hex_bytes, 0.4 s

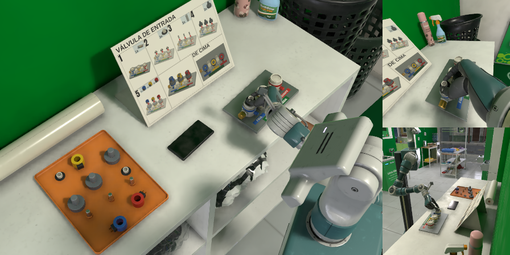R 208 1133 937, -58 66 47, 59 -5 80, 6, tips 15 32 125, 16 61 125, 6 44 69, -10 41 61, -22 40 56. Base. Camera 2127, 0 81 58, 100 -1 0

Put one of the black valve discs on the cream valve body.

7B87FB8407FC80A7FBFFF800800800800800800800800800800800800800800800800800800
